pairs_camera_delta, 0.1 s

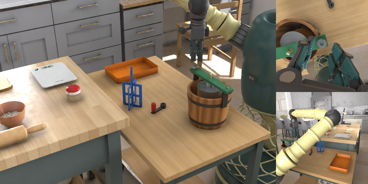R 262 -167 1711, 3 86 51, 5 -51 86, 42. Camera 1010, -2 -86 -50

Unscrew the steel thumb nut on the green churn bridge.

position x=+1 y=+4 z=+3
